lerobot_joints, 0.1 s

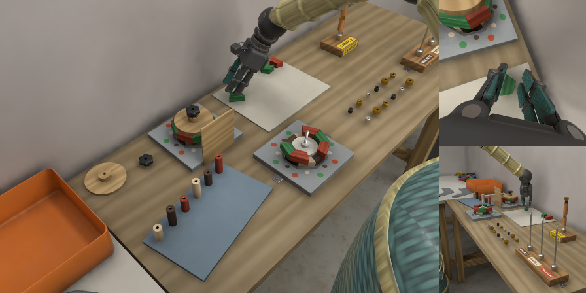R joints 118 -8 17 69 25 -43 89, 903 136 65, 2 50 -87, 100 -3 0, 32. Torso joints 588. Camera -130 351 865, 69 -11 -71, -18 -98 -2
{"j1.pos": 117.9, "j2.pos": -8.2, "j3.pos": 17.5, "j4.pos": 68.9, "j5.pos": 24.9, "j6.pos": -43.2, "j7.pos": 88.8, "grip.pos": 29, "t1.pos": 587.9}

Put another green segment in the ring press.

{"j1.pos": 117.8, "j2.pos": -8.1, "j3.pos": 17.5, "j4.pos": 69.0, "j5.pos": 24.9, "j6.pos": -42.9, "j7.pos": 88.6, "grip.pos": 29, "t1.pos": 587.9}
